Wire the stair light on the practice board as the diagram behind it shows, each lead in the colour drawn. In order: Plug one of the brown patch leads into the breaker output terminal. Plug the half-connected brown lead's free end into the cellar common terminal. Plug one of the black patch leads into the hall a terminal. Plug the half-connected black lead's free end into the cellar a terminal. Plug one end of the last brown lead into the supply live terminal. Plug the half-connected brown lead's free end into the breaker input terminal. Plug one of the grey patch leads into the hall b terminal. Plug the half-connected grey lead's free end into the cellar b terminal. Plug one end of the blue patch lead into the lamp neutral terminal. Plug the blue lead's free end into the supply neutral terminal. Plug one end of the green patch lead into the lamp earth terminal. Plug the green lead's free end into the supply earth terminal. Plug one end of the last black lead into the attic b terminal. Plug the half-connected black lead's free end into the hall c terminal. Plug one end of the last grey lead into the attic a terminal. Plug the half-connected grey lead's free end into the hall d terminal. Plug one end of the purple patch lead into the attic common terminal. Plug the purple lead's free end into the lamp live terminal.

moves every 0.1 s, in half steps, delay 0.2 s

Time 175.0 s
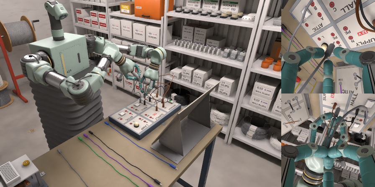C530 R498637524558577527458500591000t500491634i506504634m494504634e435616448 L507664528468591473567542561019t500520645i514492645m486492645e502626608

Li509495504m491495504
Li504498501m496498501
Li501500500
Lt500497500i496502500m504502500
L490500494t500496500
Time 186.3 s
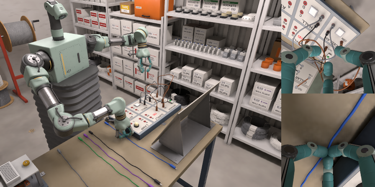C530 R477713486510599510571486569001t500491633i507504635m493504635e411655442 L507647578508597476463525590028t500522647i519489646m481489646e483619654

Rt500507496i490494493m509495492
hold
L496498500
L496496500t500505500i503498501m496498501
R496496500 L496482500t500511500i509495501m490494501
R496484500498498500500 L496468498i509495500
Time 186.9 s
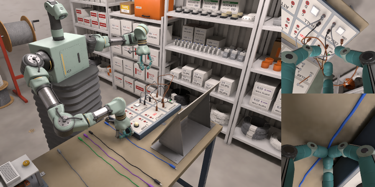C530 R477713486510599510571486569000t500491633i507504634m494504634e411655442 L507645578508597476463525590028t500522647i519489646m481489646e484617653

R500458496494488500500e523456487 L498470498
R508428490486474501500e541422480
R519396479476452501500e559386481
R527376473466432502500
R538364462458418502500
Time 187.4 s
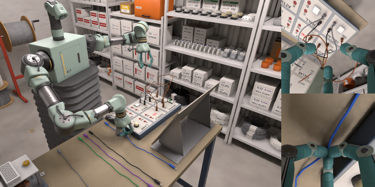C530 R477707485510599507566489575000t500491633i506503634m494504634e414649440 L507641578508597476463525590050t500533647i528484647m471484647e485616652

R544364454454412502500 L496498498
R553368443454412502500 L491498488500504500500
R559374437454410502500 L487498473498510500500
R565382429454410500500 L479498445496520500500
R568390425454410500500 L474500417494528500500
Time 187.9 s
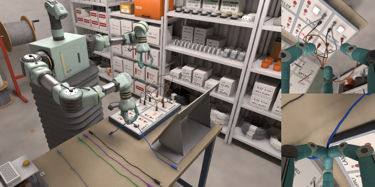C530 R487678475512598482511517598000t500491633i506503634m494504634e427617439 L507641578508597476464525590050t500533647i529483647m471483647e486616652

R574396418454410500500 L467502395494536500500
R578404414454410502500 L464502386492540500500
R580410410454410502500 L462502384492542500500
R583418406454410500500 L462502384492542500500
R585426402454410500500 L460502384492542500500
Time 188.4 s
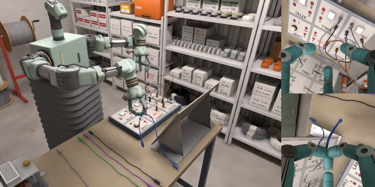C530 R504654458531587463448549570000t500491633i506504634m494504634e427594440 L501642560501596472484528595050t500533647i529483647m471483647e494619637

R589434400454410500500 L460504384490542500500
R587446400456414500500e496526490 L462502388490542500500
R585456404458418498500 L467502393492540500500
R576468414462428498500 L469502403492536500500
R564474427468438500500 L472502413494532500500
